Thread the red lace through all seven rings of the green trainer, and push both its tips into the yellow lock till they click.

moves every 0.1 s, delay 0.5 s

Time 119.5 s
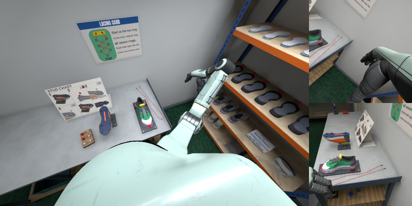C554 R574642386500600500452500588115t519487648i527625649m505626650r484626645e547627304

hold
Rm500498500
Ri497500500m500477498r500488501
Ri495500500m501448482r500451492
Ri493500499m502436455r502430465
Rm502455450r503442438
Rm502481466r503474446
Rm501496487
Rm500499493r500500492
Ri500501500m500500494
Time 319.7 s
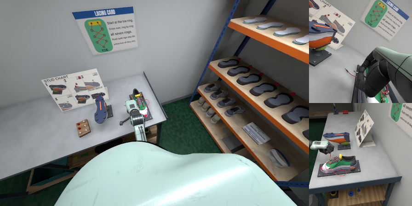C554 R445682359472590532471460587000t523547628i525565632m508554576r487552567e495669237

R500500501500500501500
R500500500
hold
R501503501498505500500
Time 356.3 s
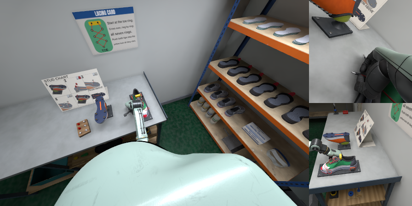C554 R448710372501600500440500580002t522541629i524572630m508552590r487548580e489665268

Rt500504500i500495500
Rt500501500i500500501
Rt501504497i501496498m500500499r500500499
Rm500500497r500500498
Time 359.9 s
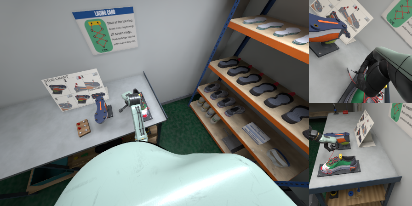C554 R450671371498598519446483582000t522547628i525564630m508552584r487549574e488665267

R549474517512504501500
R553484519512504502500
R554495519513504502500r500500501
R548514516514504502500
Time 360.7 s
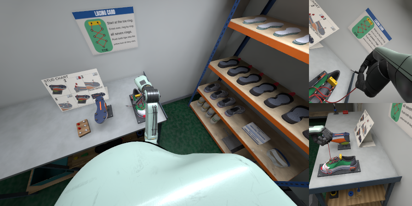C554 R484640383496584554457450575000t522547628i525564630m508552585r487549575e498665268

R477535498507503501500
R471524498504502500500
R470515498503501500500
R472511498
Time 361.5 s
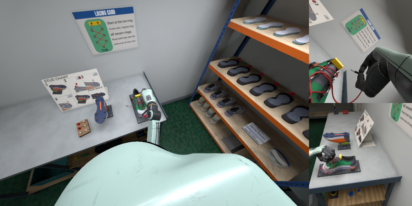C554 R483667387500567575465430562000t522547628i525564630m508552585r487549576e495669243

Rm500500499
R500500500
Rr500500499
Rm500500499
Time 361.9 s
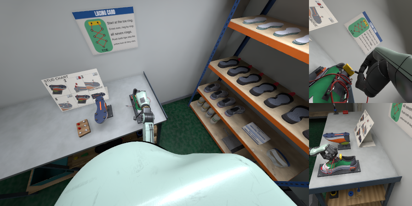C554 R474672386500565576465429561000t522547628i525564630m508552585r487549576e495669241

hold
hold
R500501500
R499503500
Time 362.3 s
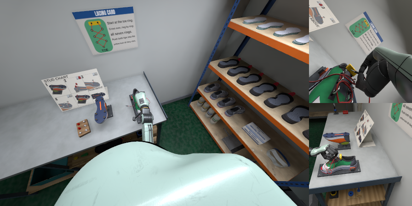C554 R473673386500565576465429561000t522547628i525564630m508552584r487549575e495669241

R498505500
R498505499500500499500
R498505499
R498505499
R497504500
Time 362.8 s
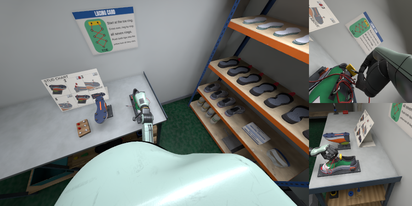C554 R473673386500565576465429561000t522547628i525564630m508552584r487549575e495669240

R496503500499499501500
R496503499499500502500
R496503499500500503500
R496503499500500503500
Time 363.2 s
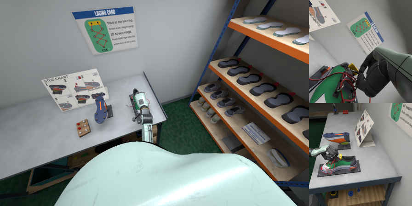C554 R472675386500565576465429561000t522547628i525564630m508552584r487549575e495669240

R496503499
R496502499
R496502499
R496502499
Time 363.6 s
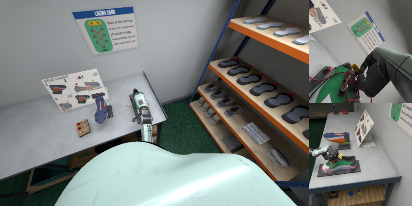C554 R471677385499566575466429562000t522547628i525564630m508552584r487549575e495669240

R496502500
R496502500
hold
R499500499
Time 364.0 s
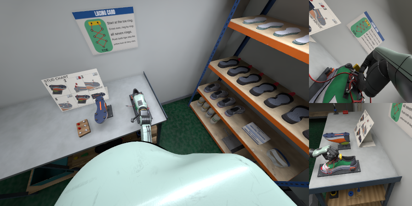C554 R469678385497566575468428562000t522547628i525564630m508552584r487549575e495669240

hold
hold
hold
hold
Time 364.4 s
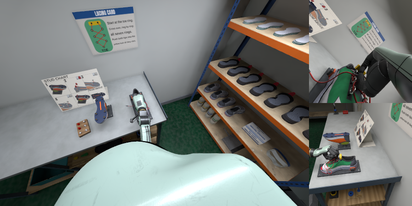C554 R467679385497566575467428562000t522547628i525564630m508552584r487549575e495669240

Rt500500499i499501499m500500502r500500502
Rt500496500i499505500m500500503r500500504
Rt500494500i499507500m499501504r500500505
Rt500494501i499506501m499500503
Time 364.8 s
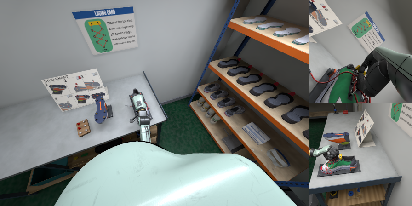C554 R467679385497566575468428562000t522547628i525564630m508552584r487549575e495669239

Rm500500503
hold
Rm500500501
hold
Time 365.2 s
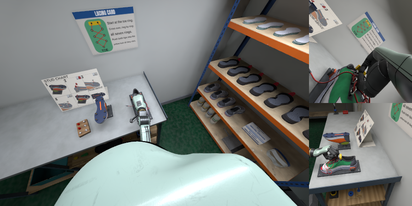C554 R467679385497566575467428562000t522545628i525568630m508552586r487549578e495669239

R501499500
hold
R501500499
R501497498499500500500
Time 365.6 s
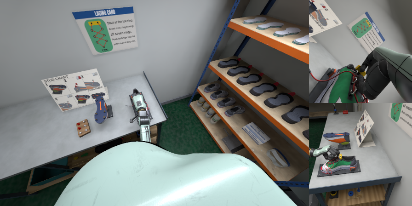C554 R467679385497566575468428562003t522541629i524572631m508552590r487549580e495669239

R500491495498499500500
R499489496498498499500
R498492503497498499500
R497496507497498499500
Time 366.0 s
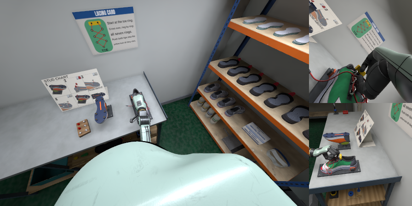C554 R467679385497566575467428562003t522540629i524572631m508552590r487549580e495669239

R498498505498499499500
hold
hold
hold
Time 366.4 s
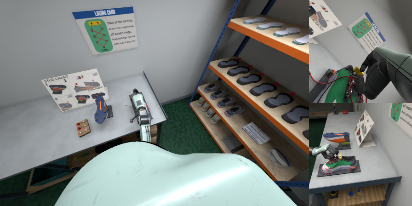C554 R467676383497568573466430563003t522540629i524572631m508552590r487549580e495669240

hold
hold
hold
R500500500
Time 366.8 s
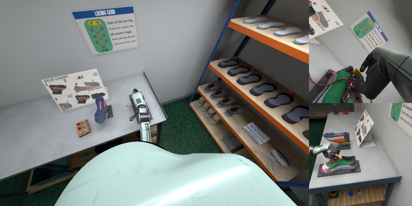C554 R467675385496570571464432564003t522540629i524572631m508552590r487549580e495669242

hold
hold
hold
hold
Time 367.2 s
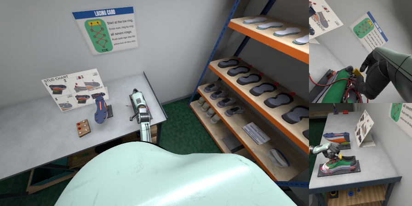C554 R467675385496570571464432564003t522540629i524572631m508552590r487549580e495669242

hold
hold
hold
hold
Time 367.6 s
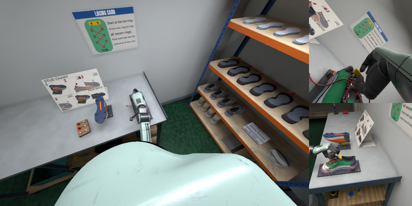C554 R467675385496570571464432564003t522540629i524572631m508552590r487549580e495669242

hold
hold
hold
R497500499498502497500
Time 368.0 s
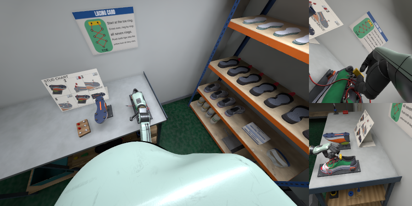C554 R467675385496570571464432564003t522540629i524572631m508552590r487549580e495669242

R494499499495504493500
R493498499494506490500
R493497499493507489500
R493497498493507488500
R492499498492509486500
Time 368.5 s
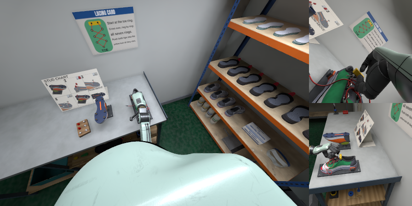C554 R466675385497570571464433565003t522540629i524572631m508552590r487549580e495669242

R490500498491510485500
R489503498490510484500
R490506498490510484500
R490507498490509485500
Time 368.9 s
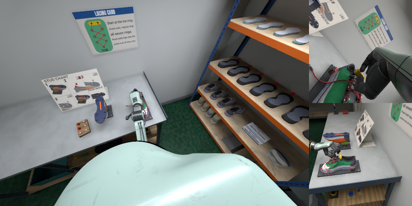C554 R464674384514576564461445574003t522540629i524572631m508552590r487549580e493669247

R492506498491508487500
R494504499493506490500
R496503500496504494500
R498501500498502497500
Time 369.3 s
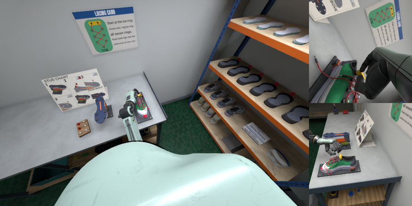C554 R461675382540577549463465586003t522540629i524572631m508552590r487549580e486667257

hold
hold
R500502500503499497500
R499505500507497493500
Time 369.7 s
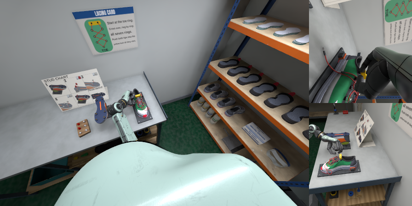C554 R459678381558573535468481593003t522540629i524572631m508552590r487549580e480665264

R498508499510496490500
R499509499512495489500
R501509501512496489500
R503509503509496491500
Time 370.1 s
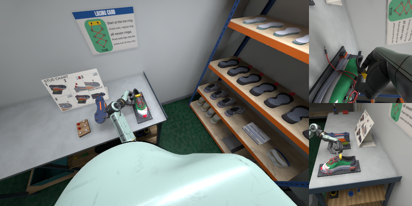C554 R459678381560572534469482593003t522540629i524572631m508552590r487549580e480665264

R505508504505497495500
R507507505
R505504504
hold
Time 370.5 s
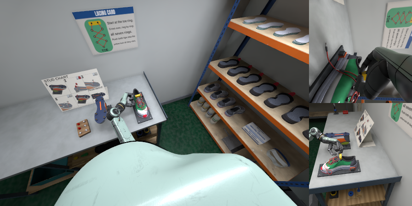C554 R459680382568556547460474588003t522540629i524572631m508552590r487549580e483667257

hold
Rt500502500i500498500
Rt501505500i501495500
Ri501495500
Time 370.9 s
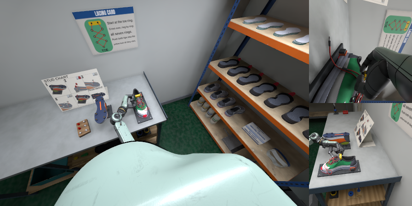C554 R461683384570548553456471585003t522540628i524572631m508552590r487549580e484667256

Ri500495500
Rt500503501i500495500
Ri501495500
Rt500503500i501495499
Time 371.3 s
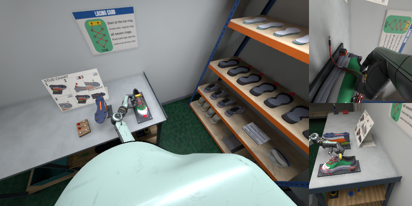C554 R461683384570548553456471585002t522541628i524571631m508552590r487549580e484667256

Rt500504500i501495498
Rt500504500
Rt500500499i500499499
Rt500503498i500495497m500500499r500500498
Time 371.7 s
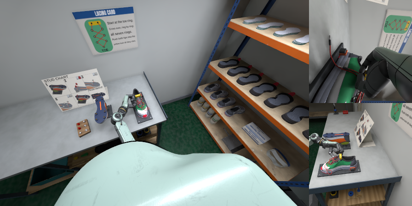C554 R461683384570548553456471585000t522546628i525565631m508552590r487549580e484667256

Rt501507496i501492495m500500496r500500496
R498499500499500504500t501509496i502491495
R495498499499499509500m500500496r500500496
R493497499498499512500m500500496r500500497
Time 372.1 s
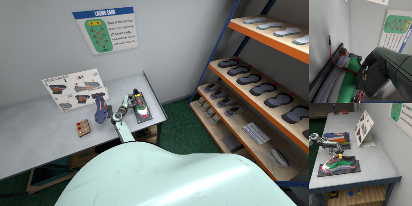C554 R461683384570548553456471585000t522547629i525563631m508552590r487549580e484667256

R492497498498499513500i501491494m500500496r500500497
R491497499498499513500m500500496r500501497
R492498499498498513500m500500496r500501497
R493498499498498511500m500500496r500501497
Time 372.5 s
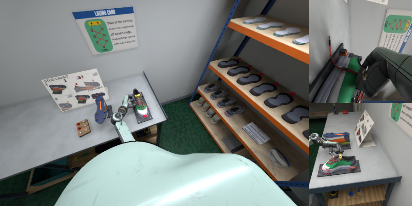C554 R460683384567552553457470585000t522547629i525562631m508552586r487549576e484667256

R494498498498499509500m500500497r500501497
R497499499499500506500m500501497r500501497
Rr500501498
R500500500m500501499
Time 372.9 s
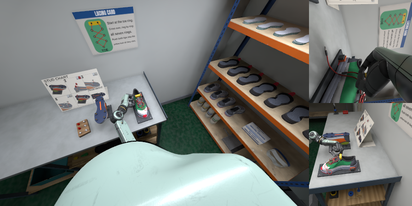C554 R456682383555565552462464585000t522547629i525562631m508553581r487550572e485667256

hold
hold
R495499501498502503500
R490497502495504507500
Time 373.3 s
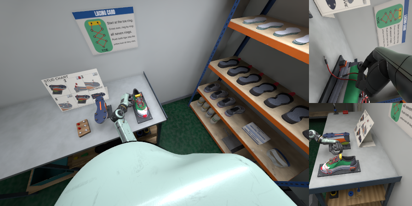C554 R454682383546572551465462585000t522547629i525562631m508553576r487551568e485667256

R484495504492506510500
R481495505490507512500
R479494505490508513500
R479495506489508513500
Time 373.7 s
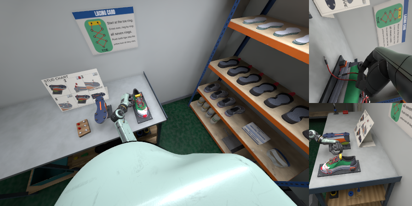C554 R454682383546573551466462586000t522547629i525562631m508554576r487551568e484667257

R478496510489508513500
R478499514490508514500
R476502520490508514500
R474504524489508514500
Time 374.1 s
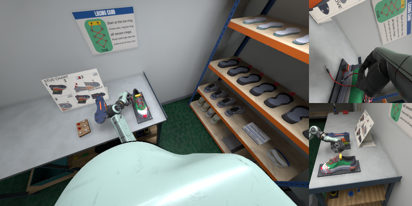C554 R446681384537585537480468593000t522547629i525562631m508554576r487551568e478664266

R474505526490507513500
R476505526491507512500
R481504520493506510500
R487503514496504508500
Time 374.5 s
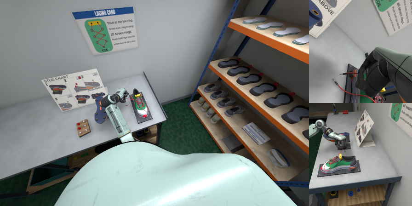C554 R436681388522596519497481598000t522547629i525562631m508554576r487551568e470657280

R493501507
R498500502500500501500
hold
hold
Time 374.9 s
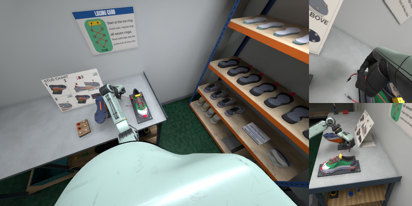C554 R424683399505600502511497599000t522547629i525562631m508554576r487551568e463646295

hold
hold
hold
hold
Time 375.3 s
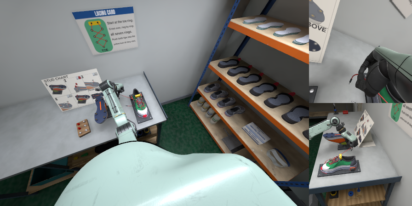C554 R421684401500600500513500599000t522547629i525562631m508554576r487551568e462644297

hold
hold
hold
R496511500
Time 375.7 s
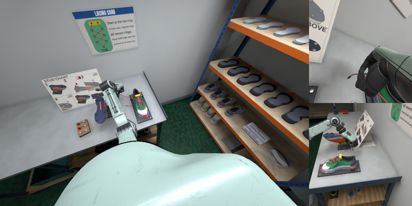C554 R421684401500600500513500599000t522547629i525562631m508554576r487551568e463645297

R494521501
R498526501500498500500
R505525500500496500500
R512522499500495501500
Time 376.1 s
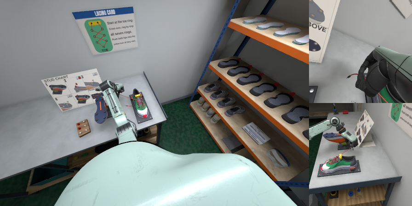C554 R421684401500600500513500599000t522547629i525562631m508554576r487551568e463645297

R516518498501496501500
R516517498501497500500
R514516498
R513514499
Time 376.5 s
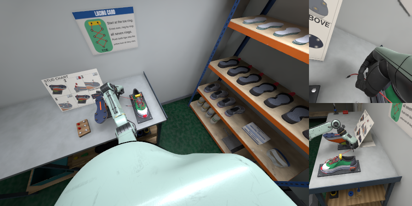C554 R420693401501600499511501599000t522547629i525562631m508554576r487551568e464645296

R511512499
R507507499
hold
hold
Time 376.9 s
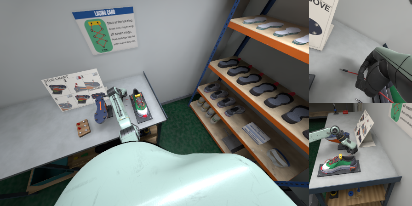C554 R427701401500600500506500600000t522547629i525562631m508554576r487551568e468649293

hold
hold
hold
R500500500
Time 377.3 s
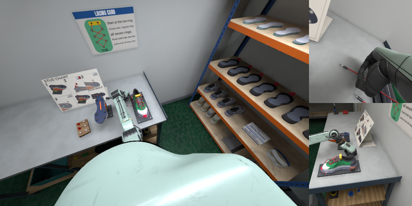C554 R430706400500600500506500600000t522547629i525562631m508554576r487551568e470651292

hold
hold
hold
Rt501506496i501494495m500500502r500500502
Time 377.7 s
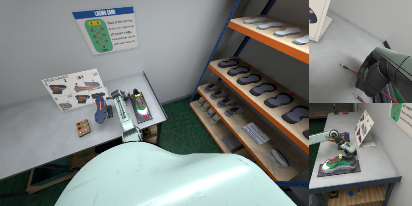C554 R431706400500600500506500600000t522547629i525562631m508554576r487551568e470651292

Rt500500498i500502498m500500505r500499506
Rt500495500i499509500m500500508r500497509
Rt500493500i499510500m500499510r500499507
Rt500494501m500499508r500499506
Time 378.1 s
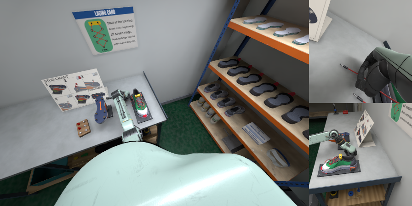C554 R430706400500600500506500600000t522547629i525562631m508554576r487551568e470651292

Rm500499505
hold
hold
Ri500499500
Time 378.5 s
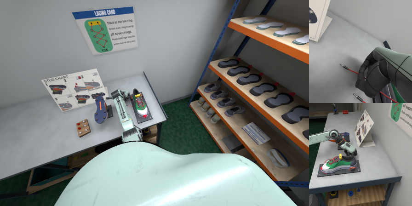C554 R430706400500600500506500600000t522545628i525568630m508553583r487549575e470651292

hold
hold
hold
R500492497
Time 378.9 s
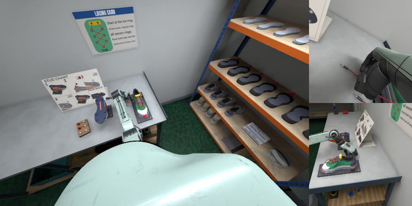C554 R430706400500600500506500600003t522540629i524573630m508552589r487549579e470651292

R501483492500499500500
R507484481500497500500
R514491469499496500500
R516496470499496500500
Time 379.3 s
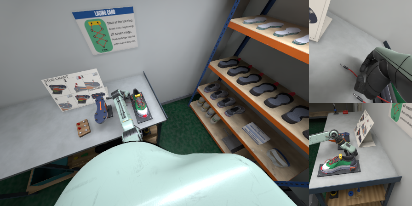C554 R430706400500600500506500600003t522540629i524572630m508552589r487549579e470651292

R512498478500497500500
R506500488
R502501496
hold
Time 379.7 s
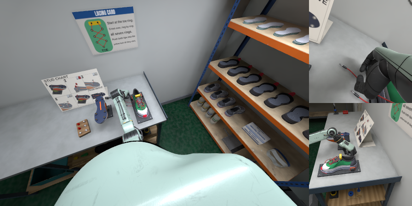C554 R433700394500600500503500600003t522540629i524572630m508552589r487549579e474656285

hold
R503509500499500497500
R506518500499501495500
R506520501500501496500
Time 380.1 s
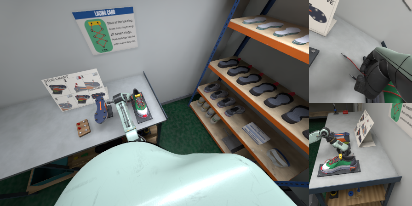C554 R437699386500600501500499600003t522540629i524572630m508552589r487549579e477659279

R504518501500501498500
R503515500
R502511500
R501506500
